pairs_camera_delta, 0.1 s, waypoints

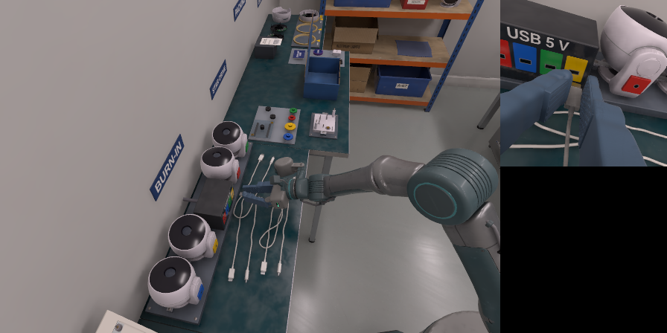R -10 80 987, -88 7 47, 28 -72 63, 14. Base. Camera 866, -6 -66 -75

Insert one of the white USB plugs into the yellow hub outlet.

position x=-3 y=+0 z=+0 rotation rx=+0.5 ry=-0.6 rz=-0.5 grip=-14 | base forward=+0 left=+0 turn_left=+0.0
